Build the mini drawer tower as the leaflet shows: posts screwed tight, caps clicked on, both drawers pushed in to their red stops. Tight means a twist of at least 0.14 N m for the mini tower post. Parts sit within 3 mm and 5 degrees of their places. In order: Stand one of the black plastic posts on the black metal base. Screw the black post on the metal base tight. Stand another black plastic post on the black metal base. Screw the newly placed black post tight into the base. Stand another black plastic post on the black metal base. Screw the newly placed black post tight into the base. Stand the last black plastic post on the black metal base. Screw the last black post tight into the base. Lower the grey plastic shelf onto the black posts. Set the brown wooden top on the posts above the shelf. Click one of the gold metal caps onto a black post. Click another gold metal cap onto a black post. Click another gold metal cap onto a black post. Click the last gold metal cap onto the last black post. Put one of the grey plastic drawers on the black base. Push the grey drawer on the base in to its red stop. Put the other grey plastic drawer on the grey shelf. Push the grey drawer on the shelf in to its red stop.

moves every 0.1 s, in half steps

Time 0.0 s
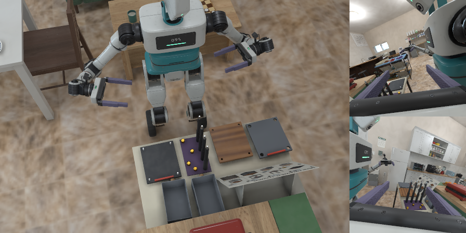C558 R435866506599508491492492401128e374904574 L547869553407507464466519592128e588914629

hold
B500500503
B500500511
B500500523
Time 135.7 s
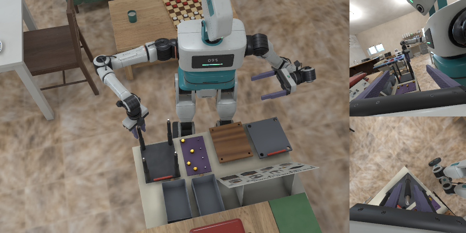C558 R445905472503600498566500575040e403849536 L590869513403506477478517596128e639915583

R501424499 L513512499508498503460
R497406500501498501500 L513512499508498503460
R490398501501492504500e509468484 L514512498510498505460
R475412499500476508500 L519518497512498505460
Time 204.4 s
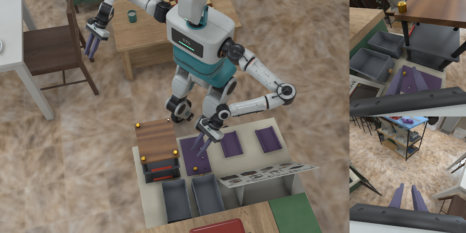C558 R374873573455577455429500571028e411849673 L514920451452578459436500577033e619856494

L515554484
L517554482
L515552484
L515550487
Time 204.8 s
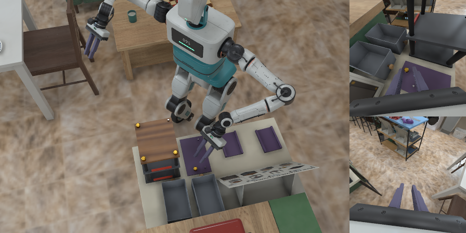C558 R374873573455577455429500571028e411849673 L518933447452578460436500577033e619858495

L513542488
L507524493
L503508497
hold
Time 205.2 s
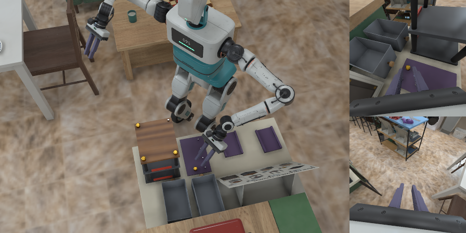C558 R374873573455577455429500571028e411849673 L519938446452578460436500577033e619859495

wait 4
L499498499
hold
hold
hold
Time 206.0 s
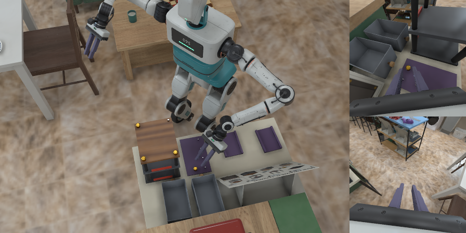C558 R374873573455577455429500571028e411849673 L519937446452578459436500577033e619859494

L492512494
L484524488500498503500e481510485
L478532485e475514482
L477532480e474522483
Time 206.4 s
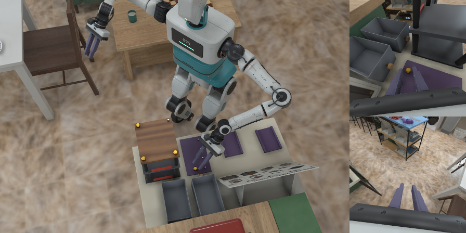C558 R374873573455577455429500571028e411848673 L515942443451577459435500576033e615861492

L481534485
L484526488
L490514492
hold
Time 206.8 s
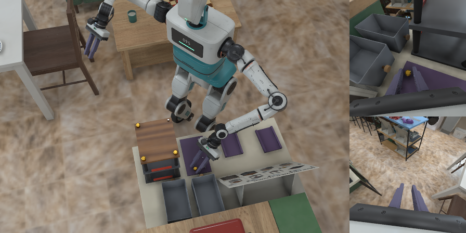C558 R374873573455577455429500571028e411848674 L513947440451577459435500576033e611865489

hold
hold
L500500500500500500466
hold
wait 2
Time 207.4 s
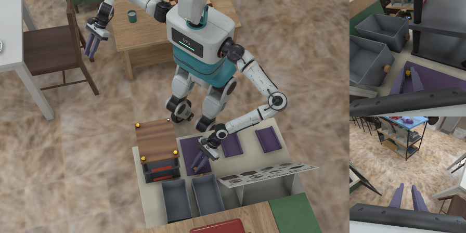C558 R374873573455577455429500571028e411848674 L513947440451577459435500576020e611865489

hold
hold
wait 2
L500480500
L499458501
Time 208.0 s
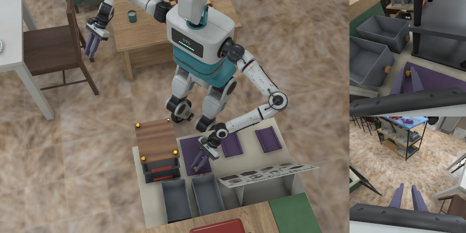C558 R374873573455577455429500571028e411848674 L512944440451577459435500576020e612865490

L497442511500498500500
L493438519500496500500
L493440522500494500500
L493448522501494499500
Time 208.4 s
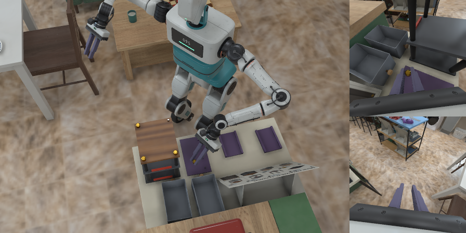C558 R374873573455577455429500571028e411848674 L511931444453577457433500574020e614861491

L490452522501494499500
L490452522500494500500
L490452525500494500500
L489446526500492500500
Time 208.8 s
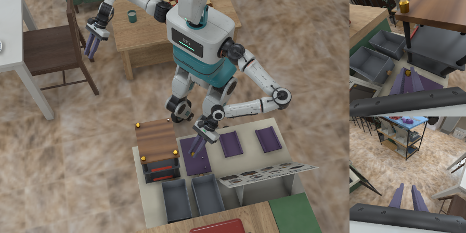C558 R374873573455577455429500571028e411848674 L509920450455577455429500571020e614859490

L484430533500490500500
L481412541500488500500
L476402548500488500500e459490472
L470400551500488500500e440486463
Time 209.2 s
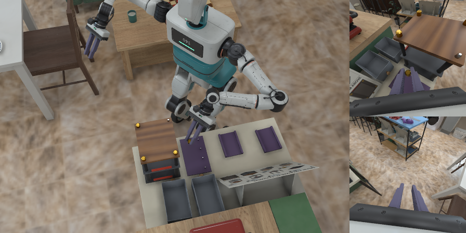C558 R374873573454577455429500571028e411848673 L505900459459577451423500564020e608858487

L468412548501488499500e426486459
L467426541501488499500e417484462
L464440532500490500500
L462450529500492500500
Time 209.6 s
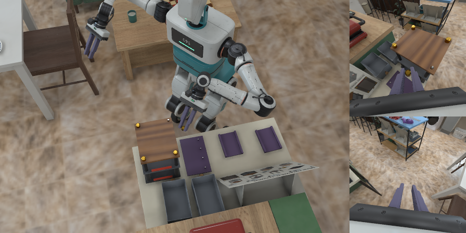C558 R374873573454577455429500571028e411848673 L497885468463577448418500558020e592855478

L446450535500490500500
Re501500499 L431452543500490500500e381460481
L433468539500490500500e401446492
L446486530500492500500e429446502
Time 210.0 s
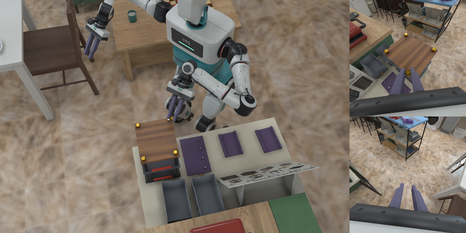C558 R374874573455577455429500571028e411848673 L484877476468577446414500551020e569846475

L466508519e461462505
L484524509e490482504
L494520503e501496501
Le503500500
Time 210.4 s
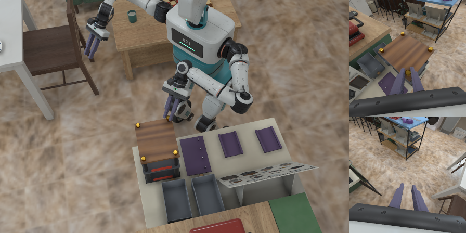C558 R374873573455577455429500571028e411849673 L480880478468577446414500551020e564841475

L500502500500500500500
hold
hold
L500504500
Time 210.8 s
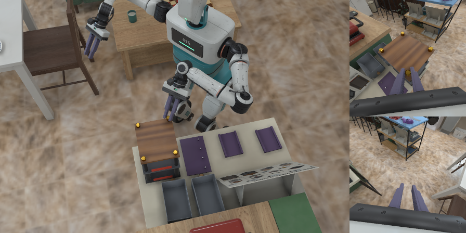C558 R374873573455577455429500571028e411848674 L480880478468577445414500550020e564841475

L500508500
L500510500
L500510500
L500510500
